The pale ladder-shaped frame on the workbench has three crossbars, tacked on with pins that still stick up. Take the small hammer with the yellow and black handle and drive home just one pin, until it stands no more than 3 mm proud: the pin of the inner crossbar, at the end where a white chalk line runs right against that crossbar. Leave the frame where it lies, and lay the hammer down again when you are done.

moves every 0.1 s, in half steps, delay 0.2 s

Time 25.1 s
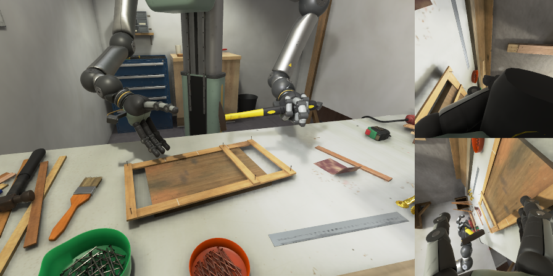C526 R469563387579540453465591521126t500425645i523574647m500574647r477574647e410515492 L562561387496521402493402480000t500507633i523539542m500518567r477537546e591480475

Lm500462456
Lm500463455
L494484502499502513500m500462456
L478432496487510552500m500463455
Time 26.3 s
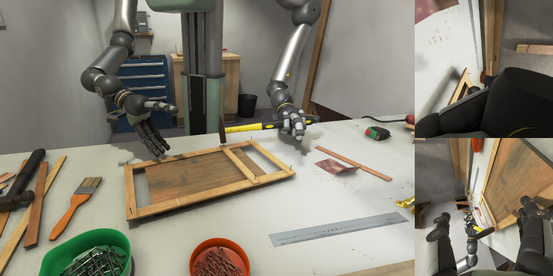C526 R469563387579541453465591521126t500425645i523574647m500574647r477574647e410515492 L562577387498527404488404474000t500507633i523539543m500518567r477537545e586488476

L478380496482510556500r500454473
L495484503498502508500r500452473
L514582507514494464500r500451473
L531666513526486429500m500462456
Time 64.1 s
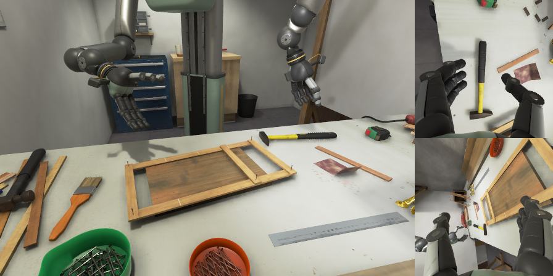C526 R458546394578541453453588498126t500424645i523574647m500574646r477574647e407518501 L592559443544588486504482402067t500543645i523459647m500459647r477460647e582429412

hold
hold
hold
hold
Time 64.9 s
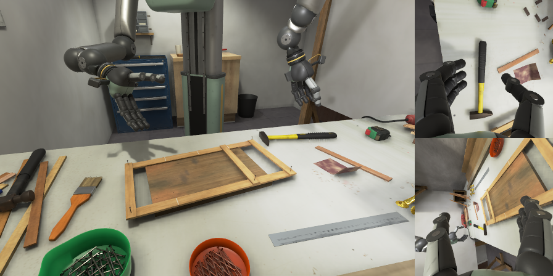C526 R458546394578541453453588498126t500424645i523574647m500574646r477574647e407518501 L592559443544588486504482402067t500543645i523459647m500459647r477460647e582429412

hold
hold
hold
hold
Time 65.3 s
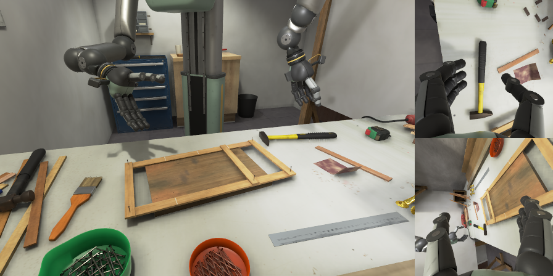C526 R458546394578541453453588498126t500424645i523574647m500574646r477574647e407518501 L592559443544588486504482402067t500543645i523459647m500459647r477460647e582429412

hold
hold
hold
hold
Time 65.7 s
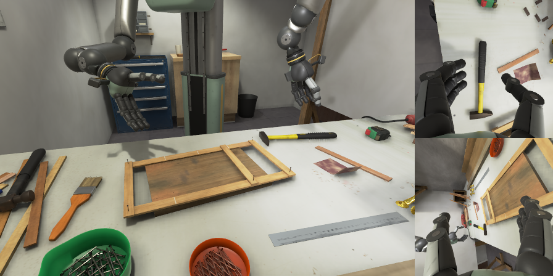C526 R458546394578541453453588498126t500424645i523574647m500574646r477574647e407518501 L592559443544588486504482402067t500543645i523459647m500459647r477460647e582429412

hold
R522520497
R545544491
R553558488
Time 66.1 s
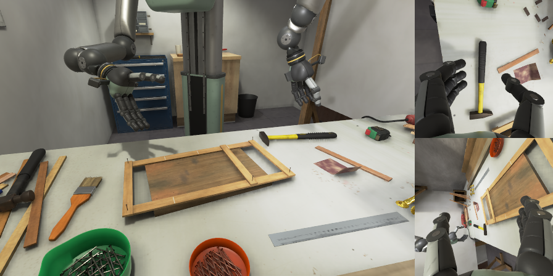C526 R458546393578541453453588498126t500424645i523574647m500574646r477574647e408518500 L592559443544588486504482402067t500543645i523459647m500459647r477460647e582429412

R546562490
R534560494e505494482
R518550498e490492482
R506538501e491494487
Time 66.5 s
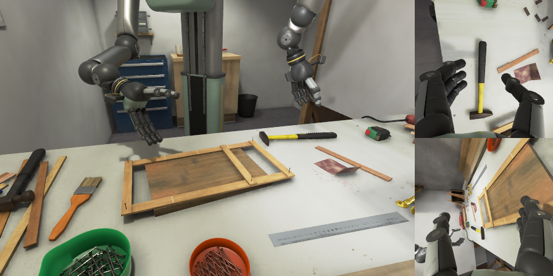C526 R469559391579540453453588498126t500424645i523574647m500574646r477574647e412517497 L592559443544588486504482402067t500543645i523459647m500459647r477460647e582429412

R502524503
R499514503
R499508503
R499504503
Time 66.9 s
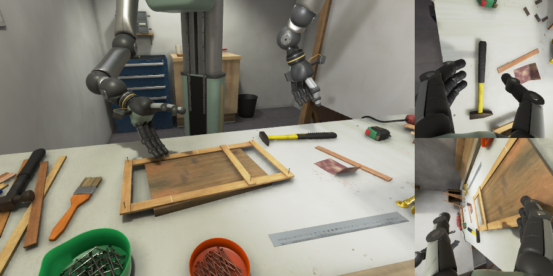C526 R471567390579540453453588498126t500424645i523574647m500574646r477574647e411516495 L592559443544588486504482402067t500543645i523459647m500459647r477460647e582429412

hold
hold
R503498498
R504498492r500502499
R505498489
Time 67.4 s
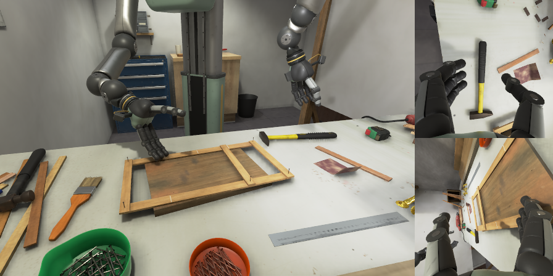C526 R471568390578541453453588498126t500424645i523574647m500574646r477573647e411516495 L592559443544588486504482402067t500543645i523459647m500459647r477460647e582429412

R503500491r500502499e493492483
R501500494
R499500498500500500500r500503499
R500498500
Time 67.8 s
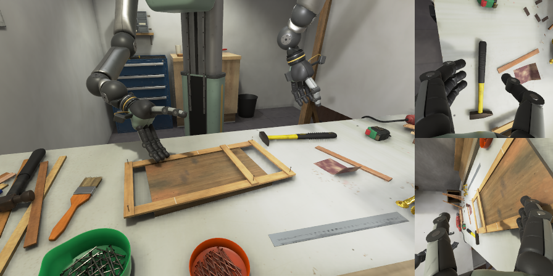C526 R472568388579541453453588498126t500424645i523574647m500574646r477573647e410515492 L592559443544588486504482402067t500543645i523459647m500459647r477460647e582429412

hold
Rr500504499
hold
Rr500505498
R501498502
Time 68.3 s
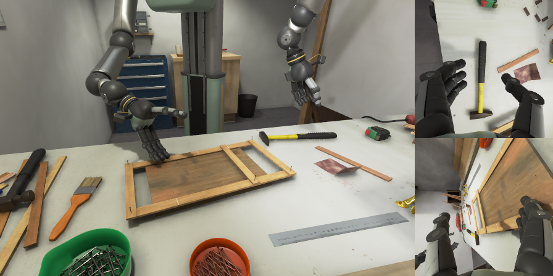C526 R472568387578541453453588498126t500424645i523574647m500574646r477572647e410514491 L592559443544588486504482402067t500543645i523459647m500459647r477460647e582429412

hold
R501498502r500505498
Rr500505498
R501498502
hold
R501498502e494496495
R501498502
R501498502r500504498
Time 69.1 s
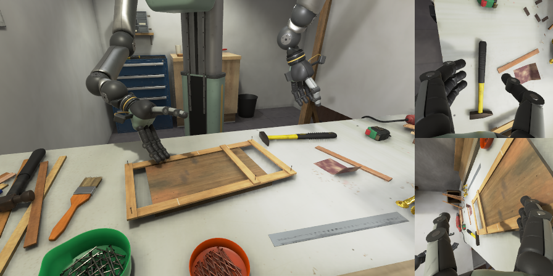C526 R472568387578541453453588498126t500424645i523574647m500574646r477574647e410514491 L592559443544588486504482402067t500543645i523459647m500459647r477460647e582429412

hold
R501498502
R503498501
hold
R501498502r500502499
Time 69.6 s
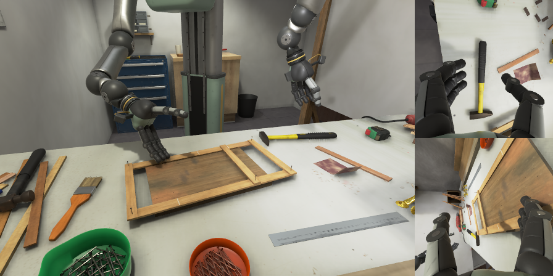C526 R473567386578541453453588498126t500424645i523574647m500574646r477575646e410514491 L592559443544588486504482402067t500543645i523459647m500459647r477460647e582429412

R501498502
Rr500501499
R503496501r500501500
R503494501
R501490502r500499501
R499488503r500497501
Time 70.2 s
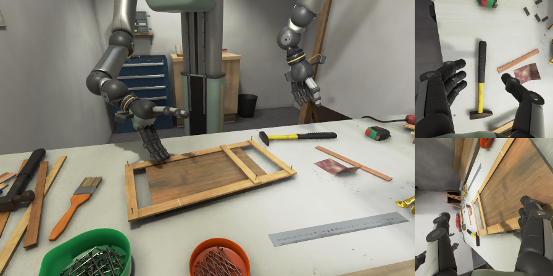C526 R473567386578541453453588498126t500424645i523574647m500574646r477576645e410514490 L592559443544588486504482402067t500543645i523459647m500459647r477460647e582429412

R499492503
hold
R499496503
hold
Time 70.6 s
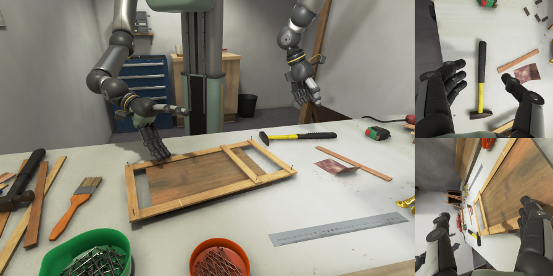C526 R474566386578541453453588498126t500424645i523574647m500574646r477574646e410514491 L592559443544588486504482402067t500543645i523459647m500459647r477460647e582429412

hold
hold
hold
hold
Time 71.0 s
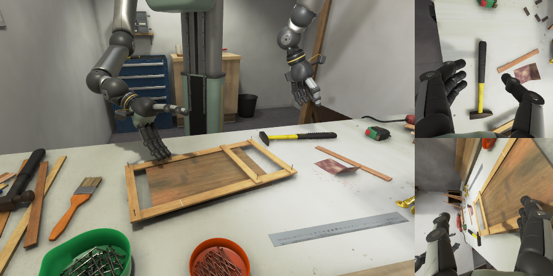C526 R474566386578541453453588498126t500424645i523574647m500574646r477574646e410514491 L592559443544588486504482402067t500543645i523459647m500459647r477460647e582429412

hold
hold
hold
hold
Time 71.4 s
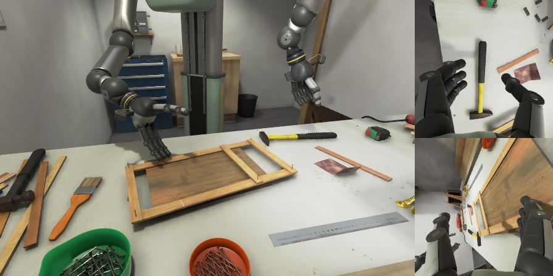C526 R474566386579541453453588498126t500424645i523574647m500574646r477574646e410514491 L592559443544588486504482402067t500543645i523459647m500459647r477460647e582429412

hold
hold
hold
hold
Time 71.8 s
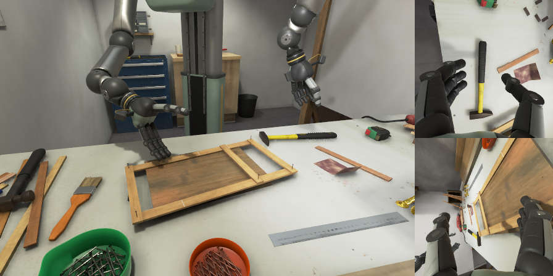C526 R474566386578541453453588498126t500424645i523574647m500574646r477574646e410514491 L592559443544588486504482402067t500543645i523459647m500459647r477460647e582429412

hold
hold
hold
hold
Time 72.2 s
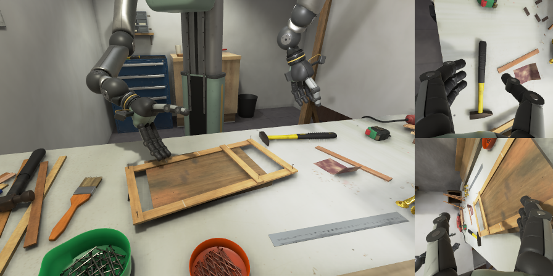C526 R474566386578541453453588498126t500424645i523574647m500574646r477574646e410514491 L592559443544588486504482402067t500543645i523459647m500459647r477460647e582429412

hold
hold
hold
hold
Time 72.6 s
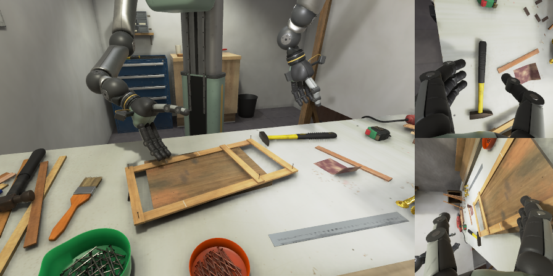C526 R474566386578541453453588498126t500424645i523574647m500574646r477574646e410514491 L592559443544588486504482402067t500543645i523459647m500459647r477460647e582429412

hold
hold
R498482504
R493462507
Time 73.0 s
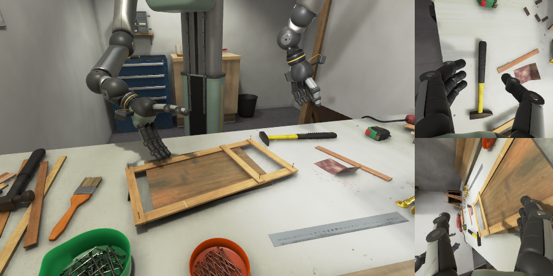C526 R474566386579541453453588498126t500424645i523574647m500574646r477574646e410514491 L592559443544588486504482402067t500543645i523459647m500459647r477460647e582429412

R483444514
R473434521
R460436527e498512528
R454442532e494512526
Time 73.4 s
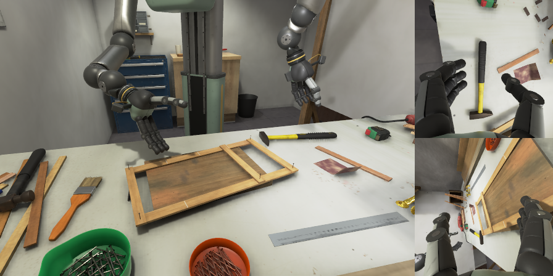C526 R471557388578541453453588498126t500424645i523574647m500574646r477574646e408516496 L592559443544588486504482402067t500543645i523459647m500459647r477460647e582429412

R457456529e485508520
R467470523
R482482512
hold
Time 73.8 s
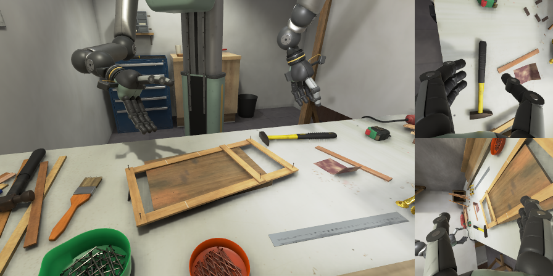C526 R462546393578541453453588498126t500424645i523574647m500574646r477574646e406518501 L592559444544588486504482402067t500543645i523459647m500459647r477460647e582429412

hold
hold
hold
hold
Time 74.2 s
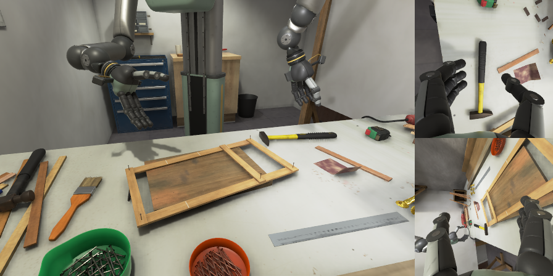C526 R460545394578541453453588498126t500424645i523574647m500574646r477574646e406518502 L592559443544588486504482402067t500543645i523459647m500459647r477460647e582429412

hold
hold
hold
hold
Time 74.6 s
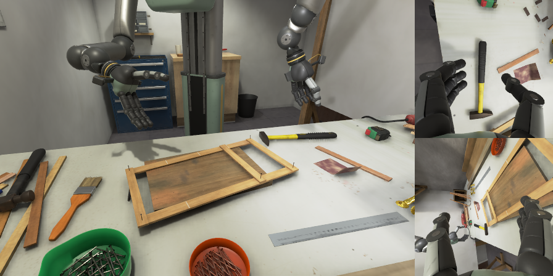C526 R460545394578541453453588498126t500424645i523574647m500574646r477574646e406518502 L592559443544588486504482402067t500543645i523459647m500459647r477460647e582429412

hold
hold
hold
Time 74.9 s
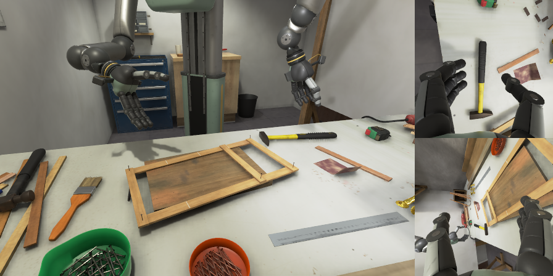C526 R460545394578541453453588498126t500424645i523574647m500574646r477574646e406518502 L592559443544588486504482402067t500543645i523459647m500459647r477460647e582429412

hold
hold
hold
hold
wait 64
done
